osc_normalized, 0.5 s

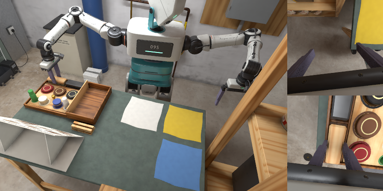R 185 -625 45, 0 0 -100, 99 -15 0, 45. L 341 451 153, 0 0 -100, 0 -100 0, 128. Base. Camera 1053 -19 898, -69 -1 -73, -9 99 7

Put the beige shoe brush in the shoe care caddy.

[-0.001, -0.001, 0.003, 0.000, 0.000, 0.000, 0.09, 0.000, 0.000, 0.000, 0.000, 0.000, 0.000, -1.00, 0.000, 0.000, 0.000]
